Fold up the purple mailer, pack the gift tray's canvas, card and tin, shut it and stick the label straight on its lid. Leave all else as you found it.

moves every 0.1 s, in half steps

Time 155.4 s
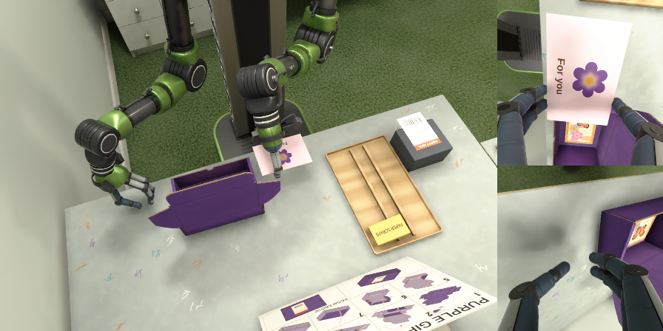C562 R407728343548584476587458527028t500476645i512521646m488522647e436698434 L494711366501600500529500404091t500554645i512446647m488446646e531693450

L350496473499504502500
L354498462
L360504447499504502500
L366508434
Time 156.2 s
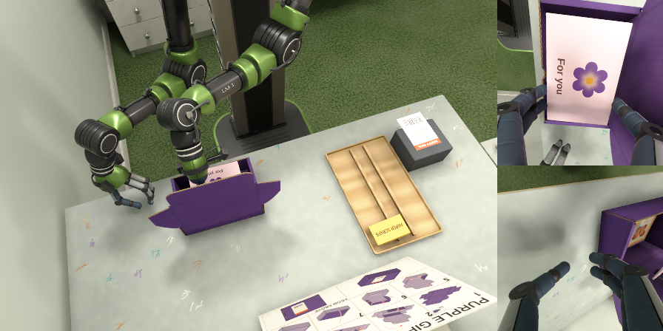C562 R407728343549584476587458527028t500476645i512521646m488522647e436698434 L451716348501600501527500404091t500554645i512446647m488446646e504671429

L488584492
L502592501501500503500
L504586501
L503578503
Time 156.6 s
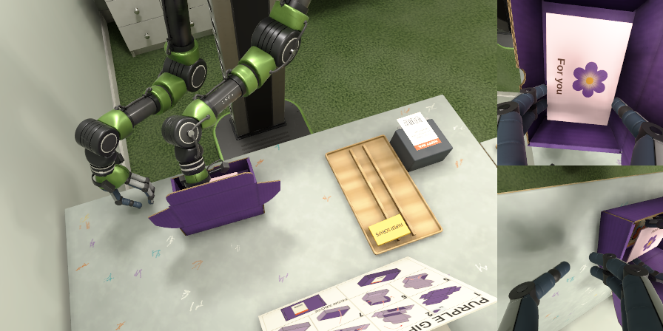C562 R407728343548584476587458527028t500476645i512521646m488522647e436698434 L451731347500600501527501404091t500554645i512446647m488446646e503670428

L501560503
L501544503
L501526503
hold
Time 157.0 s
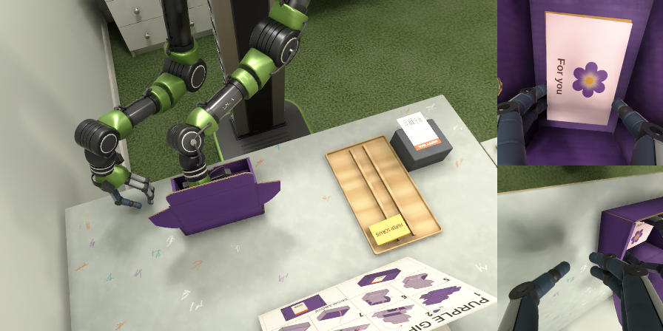C562 R407728343549584476587458527028t500476645i512521646m488522647e436698434 L450738347500600501527501404091t500554645i512446647m488446646e503669428

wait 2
Lt500496500i500502500m500504500
Lt500499500i500501500m500501500
Lt500501500i500499500m500499500
Lt500502500i500498500m500498500
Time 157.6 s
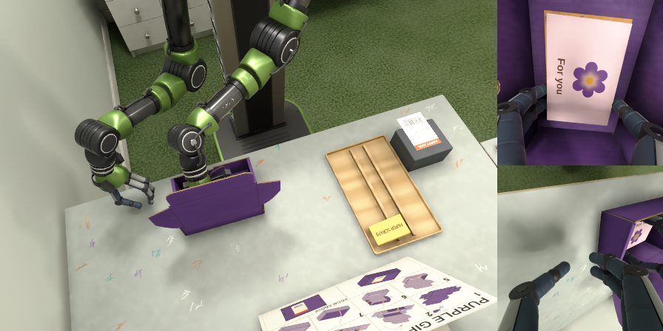C562 R407728343549584476587458527028t500476645i512521646m488522647e436698434 L450738347500600501527501404093t500555645i512445647m488445646e503669428

Lt500503500i500496500m500497500
Lt500504500i500495500m500495500
Lt500504500m500496500
Li500499500
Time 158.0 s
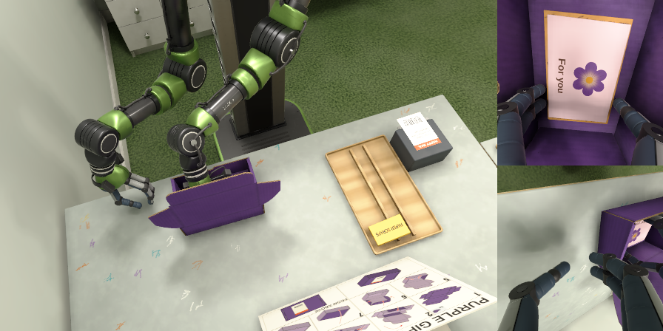C562 R407728343549584476587458527028t500476645i512521646m488522647e436698434 L451739347500600501527501404102t500559645i512440647m488441646e503669428

L501492503t500502500
L501466503
L501438503
L500414500
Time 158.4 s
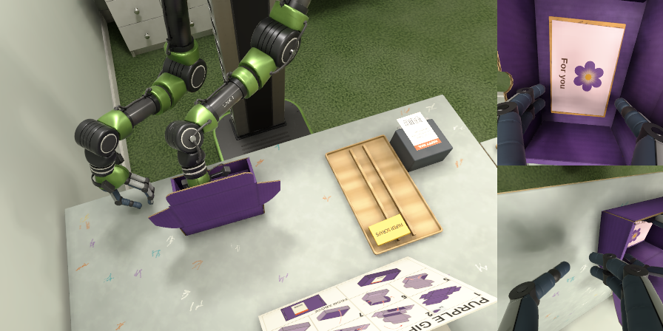C562 R407728343549584476587458527028t500476645i512521646m488522647e436698434 L450733347499600501527501404103t500561645i512441647m488440646e503670428

L501406503
L501404503
L508408507
L543424530501500498500
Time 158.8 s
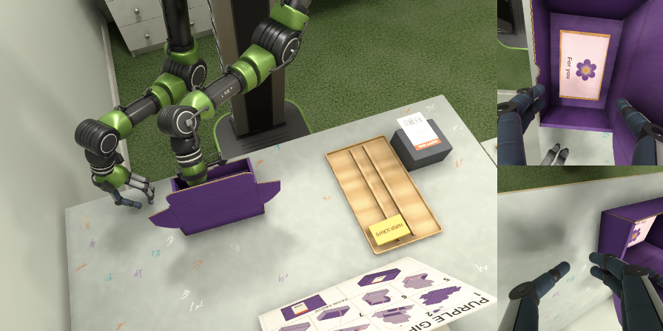C562 R407728343549584476587458527028t500476645i512521646m488522647e436698434 L451718347499600501527501404103t500561645i512441647m488440646e503670428

L585442555501500496500
L617458577
L632464582502500494500
L641472575503500492500
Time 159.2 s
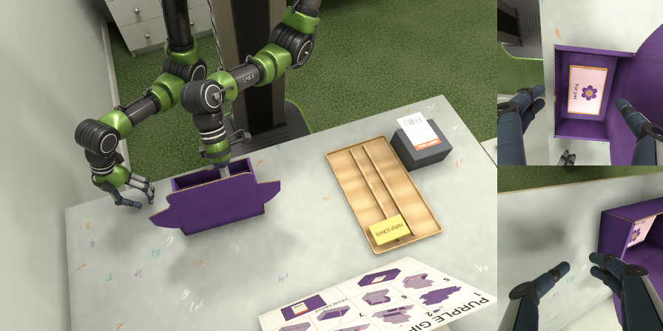C562 R407728343549584476587458527028t500476645i512521646m488522647e436698434 L469710358501600501527501404103t500561645i512441647m488440646e513681437

L647480564
L652492551505498493500
L658498540505498493500
L660502532503498491500
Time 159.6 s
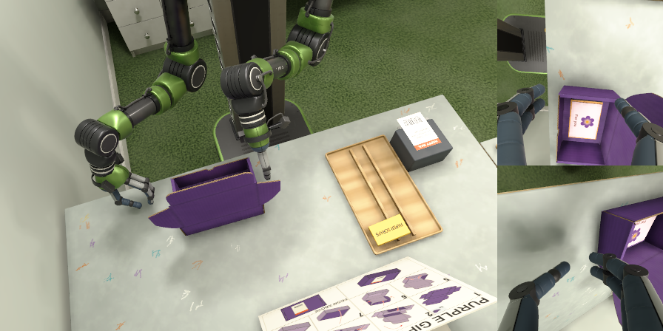C562 R407728343549584476587458527028t500476645i512521646m488522647e436698434 L493709366505600503528501404103t500561645i512441647m488440646e526690446

L660504528503498491500
L660504528
L658504527501498492500
L658504527501500492500
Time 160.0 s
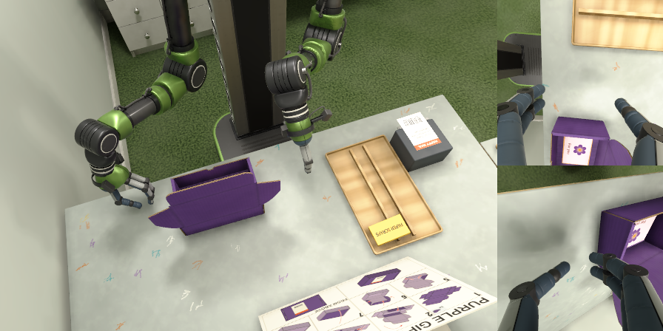C562 R407728343549584476587458527028t500476645i512521646m488522647e436698434 L520709370508600504529501404103t500561645i512441647m488440646e537695454

L657506523501498490500
L652508500
L645514472501498492500
L624520431501498492500
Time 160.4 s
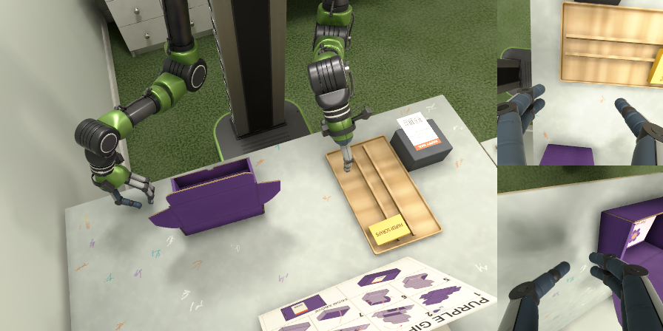C562 R407728343549584476587458527028t500476645i512521646m488522647e436698434 L544711369512599505530501404103t500561645i512441647m488440646e544696459

L599524397501498490500
L578526373501498492500
L568526360501498492500
L565526357501498492500
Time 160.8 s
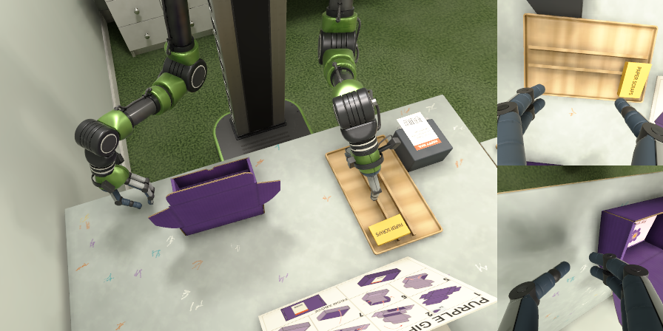C562 R407728343549584476587458527028t500476645i512521646m488522647e436698434 L558716349517598507531501405103t500561645i512441647m488440646e546692445

L563526357501498492500
L563526357
L558524364498500495500
L540516404
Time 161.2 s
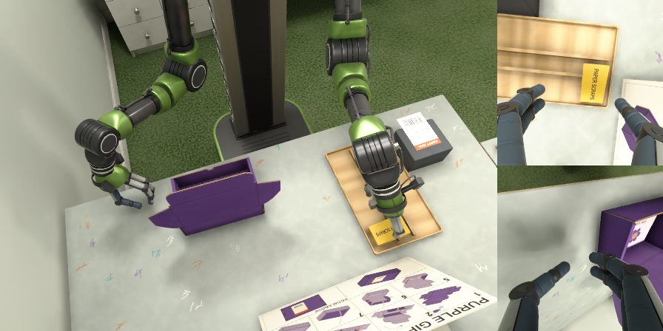C562 R407728343548584476587458527028t500476645i512521646m488522647e436698434 L568720326520598508532501405103t500561645i512441647m488440646e549682425

L522508448
hold
L501498498498500499500
hold
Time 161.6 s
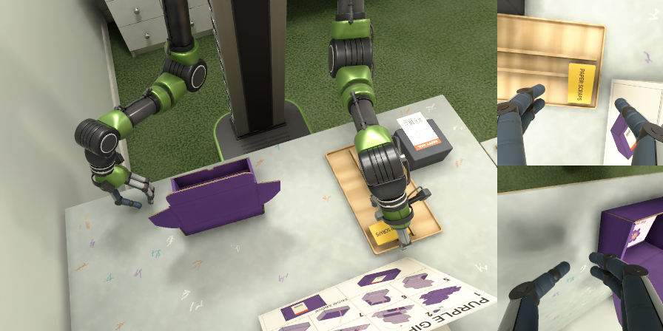C562 R407728343549584476587458527028t500476645i512521646m488522647e436698434 L570721321521598507532500405103t500561645i512441647m488440646e550678420

hold
hold
L504516501t500491500i500507499m500509500
L508534503t500487500i500511499m500513500
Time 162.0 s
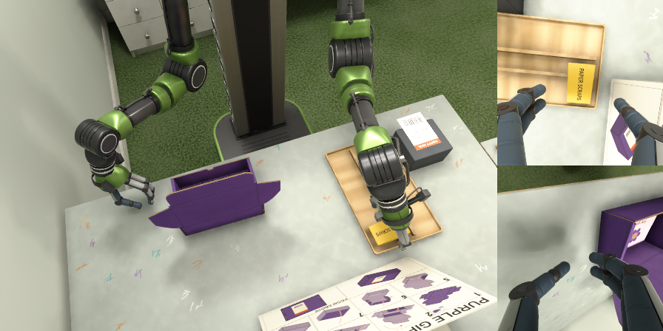C562 R407728343549584476587458527028t500476645i512521646m488522647e436698434 L570722321521598507532500405096t500557645i512444647m488444646e550678420

L511550506t500487500i500511500m500513500
L513556506t500488500i500513500m500512500
L513554506t500496500i500504500m500503500
L513552506t500497500i500503500m500503500
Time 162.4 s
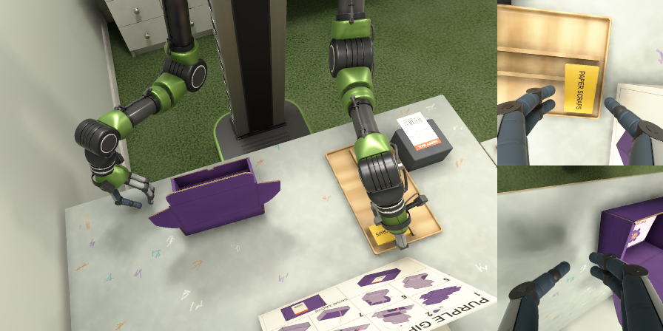C562 R407728343549584476587458527028t500476645i512521646m488522647e436698434 L572731322521598507532500405072t500545645i512456646m488456646e551679421

L511546506t500498500i500501500m500502500
L511540506t500494500i500504500m500505500
L507526505t500498500i500501500m500501500
Lt500495500i500504500m500504500
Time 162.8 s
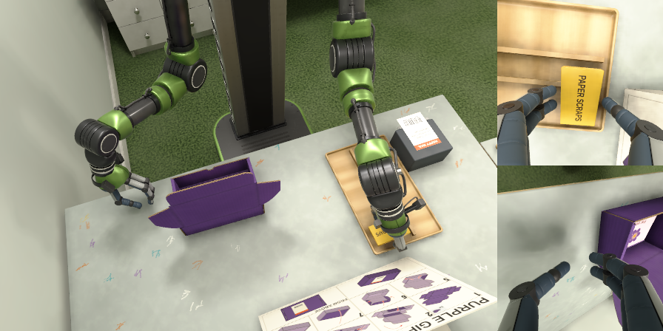C562 R407728343549584476587458527028t500476645i512521646m488522647e436698434 L573738322521598507532500405066t500541645i512458646m488458646e551679421

Lt500501500i500501500m500501500
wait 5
L501498503
hold
hold
Lt500491500i500508500m500508500
L503500503t500488500i500512500m500512500
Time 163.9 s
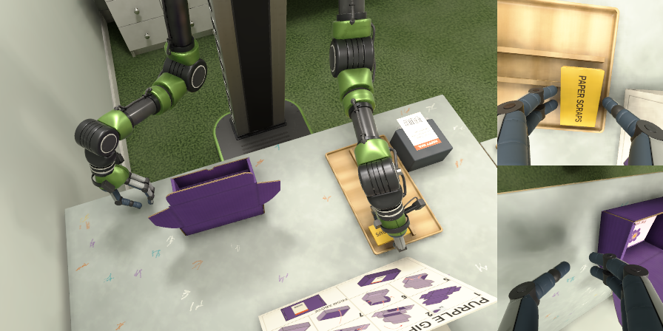C562 R407728343549584476587458527028t500476645i512521646m488522647e436698434 L573738322521598507532500405064t500541645i512460646m488460646e551679421

Lt500488500i500512500m500512500
Lt500490500i500512500m500507500
L501500503t500497499i500501499m500502499
Lt500492498i500504499m500505499
Lt500489497i500507498m500508498
hold
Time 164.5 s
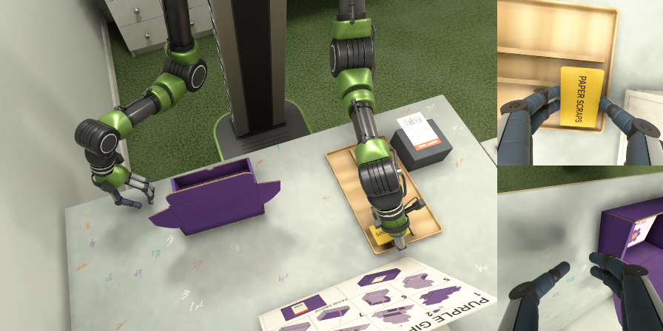C562 R407728343549584476587458527028t500476645i512521646m488522647e436698434 L574738322521598507532500405050t500534645i512466646m488466646e551679421

Lt500489498i500509499m500510499
L501496503
L501488503
L500472506
L491436520
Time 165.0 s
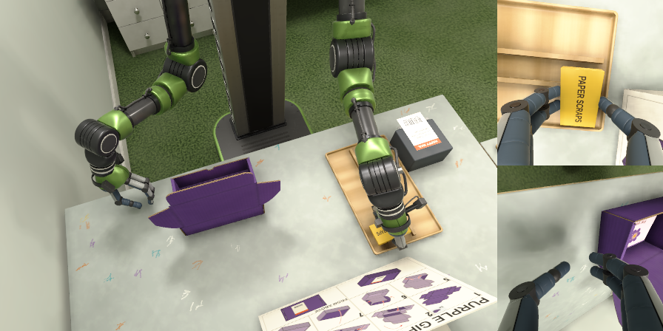C562 R407728343549584476587458527028t500476645i512521646m488522647e436698434 L574736323521598507532500405050t500533645i512466647m488466647e551679422

L479406541
L465404575
L454424607
L447450628
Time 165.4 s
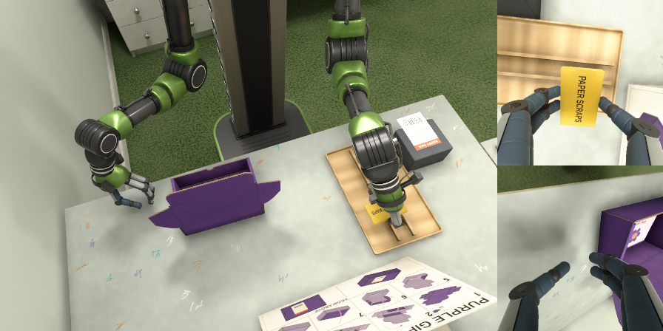C562 R407728343549584476587458527028t500476645i512521646m488522647e436698434 L568722334521598506531499405050t500533645i512466647m488466647e549685430

L444462637
L445470640
L443472639
L439472638501500503500
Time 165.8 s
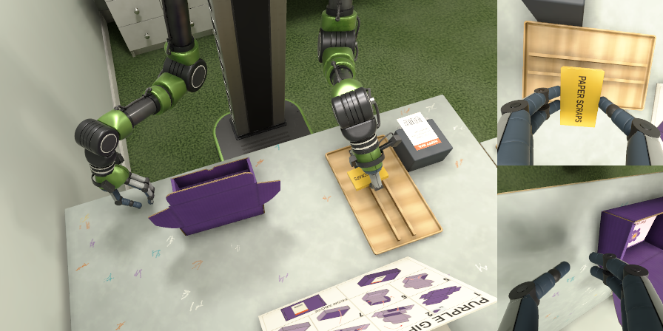C562 R407728343549584476587458527028t500476645i512521646m488522647e436698434 L558716357521598506531499405050t500533645i512466647m488466647e546693448

L429472630501500504500
L409476604499502508500
L386480572499502510500
L367486534499502510500
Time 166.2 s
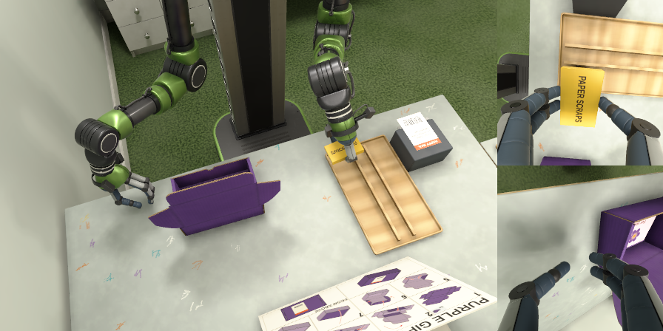C562 R407728343549584476587458527028t500476645i512521646m488522647e436698434 L543712373517598505530499405050t500533645i512466647m488466647e545697462

L356492505500502511500
L352494489498502512500
L352494482498502512500
L352494482498502512500
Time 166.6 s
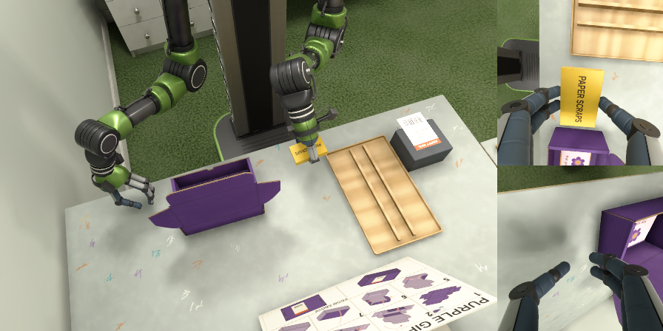C562 R407728343549584476587458527028t500476645i512521646m488522647e436698434 L519712371512599504529500404050t500533645i512466647m488466647e539696457

L352492480498502512500
L353494478498502512500
L354494477498502512500
L356498469498502512500
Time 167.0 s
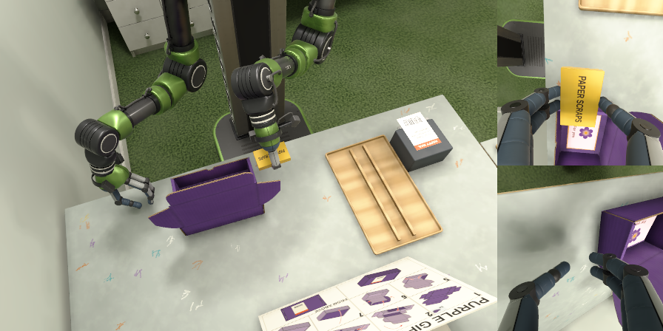C562 R407728343548584476587458527028t500476645i512521646m488522647e436698434 L494711367506600503528501404050t500533645i512466647m488466647e530692449

L359500460496502511500
L366506447497502509500
L370510436497502509500
L373514428
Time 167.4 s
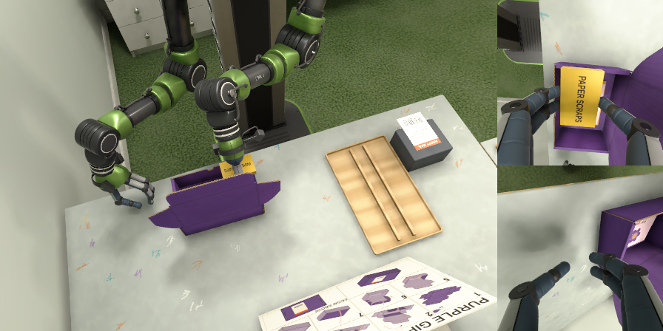C562 R407728343548584476587458527028t500476645i512521646m488522647e436698434 L471712358501600502527501404050t500533645i512466647m488466647e518685440

L381520427
L417546448
L457576472
L488600492
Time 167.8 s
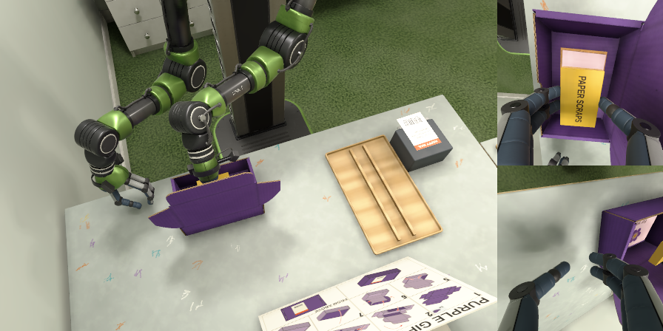C562 R407728343549584476587458527028t500476645i512521646m488522647e436698434 L458721349500600502527501404050t500533645i512466647m488466647e508675432

L500602500
L503586503
L503564503
L501538503
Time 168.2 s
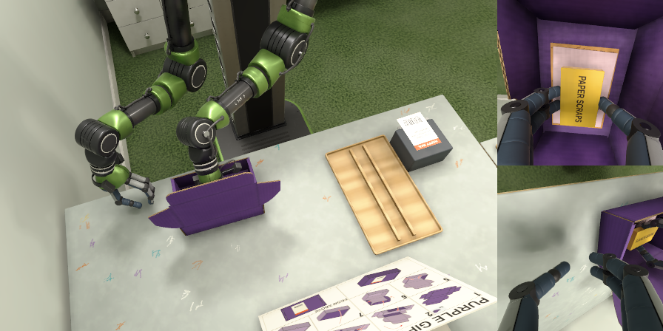C562 R407728343549584476587458527028t500476645i512521646m488522647e436698434 L458735349500600501527501404050t500533645i512466647m488466647e509676432

hold
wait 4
Lt500495499i500505499m500505499
Lt500499500i500501500m500501500
Lt500502500i500498500m500498500
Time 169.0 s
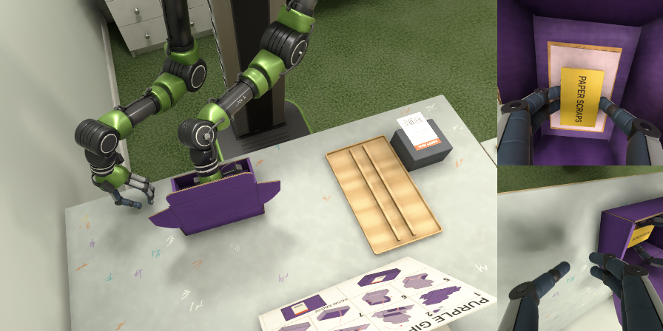C562 R407728343549584476587458527028t500476645i512521646m488522647e436698434 L458736349500600501527501404052t500535645i512466647m488466647e509676432

Lt500503500i500497500m500497500
Lt500504500i500496500m500496500
Lt500508500i500492500m500492500
hold
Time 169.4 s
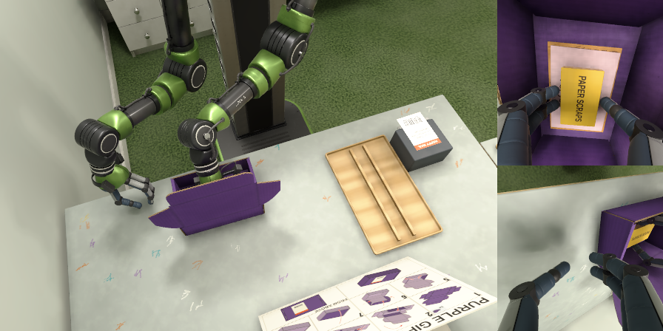C562 R407728343549584476587458527028t500476645i512521646m488522647e436698434 L458736349500600501527501404063t500540645i512460647m488460647e509676432

Li500495500
hold
hold
L501474503
L501432504
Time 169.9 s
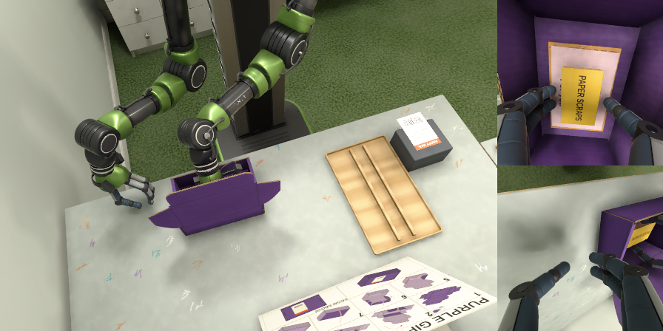C562 R407728343549584476587458527028t500476645i512521646m488522647e436698434 L458735349500600501527501404069t500543645i512457647m488457647e509676432

L500392506
L499370508
L517386519504482514500
L546422537507452541500
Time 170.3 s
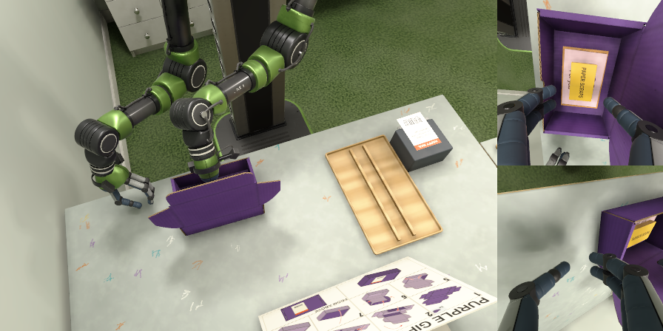C562 R407728343549584476587458527028t500476645i512521646m488522647e436698434 L458716351496600501531502405070t500544645i512457647m488457647e509676432

L576460554512422563500
L591482566512404576500
L595488569515396579500
L595492569515392577500
